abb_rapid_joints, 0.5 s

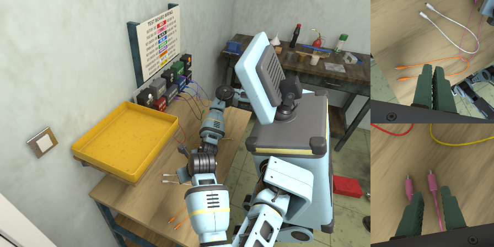R joints 116 -4 -114 98 67 -99 148, 446 -5 46, 45 -42 -79, -67 -74 1, 25. L joints 118 87 -64 140 -74 83 -164, 352 299 276, 34 -28 -90, -64 -77 0, 4. Torso joints 426. Base. Camera 143 738 981, 34 -67 -66, -89 -46 1
T_ROB_R: MoveAbsJ [115.7,-4.4,-113.6,98.5,67.3,-98.7,148.2], vmax, fine, tool0;
T_ROB_R: g_MoveTo 24.6;
T_ROB_L: MoveAbsJ [118.2,87.4,-64.3,140.1,-74.0,83.0,-164.1], vmax, fine, tool0;
T_ROB_L: g_MoveTo 3.6;
Set_torso [426.1];
Set_base [0.0,0.0,0.0];

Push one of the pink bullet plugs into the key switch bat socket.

T_ROB_R: MoveAbsJ [113.3,-2.5,-116.2,96.3,63.8,-95.6,146.5], vmax, fine, tool0;
T_ROB_L: g_MoveTo 6.8;
Set_base [0.1,0.0,0.0];
